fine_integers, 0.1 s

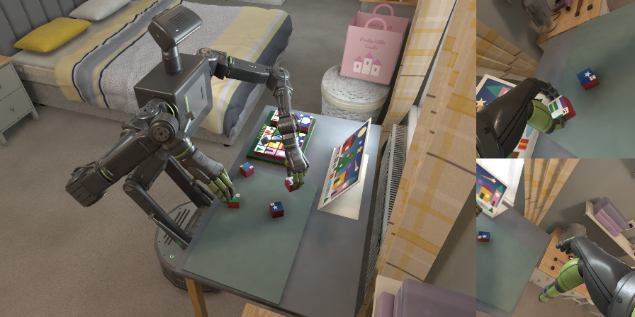R 352 -411 1176, 0 0 -100, 100 0 0, 96, tips 15 -12 123, 21 106 124, 4 106 125, -13 107 122, -28 104 102. L 496 -11 863, 0 0 -100, -67 74 0, 41, tips 15 -18 125, 23 -74 125, 6 -74 125, -9 -40 60, -21 -39 54. Base. Camera 692 -1000 1909, -29 67 -68, 93 36 -4
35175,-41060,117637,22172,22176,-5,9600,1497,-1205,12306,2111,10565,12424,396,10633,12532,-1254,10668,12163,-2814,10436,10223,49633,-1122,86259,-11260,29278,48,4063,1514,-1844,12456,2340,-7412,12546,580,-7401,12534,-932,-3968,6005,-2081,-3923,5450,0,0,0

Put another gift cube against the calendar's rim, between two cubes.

35171,-41012,117658,22165,22165,-14,9600,1492,-1200,12307,2112,10562,12425,393,10631,12533,-1256,10666,12164,-2815,10434,10224,48082,1966,87332,-8610,30289,-11,2580,1614,-3331,12220,2273,-6639,12429,555,-6638,12334,-940,-3977,5870,-2070,-3971,5278,-2,-1,2
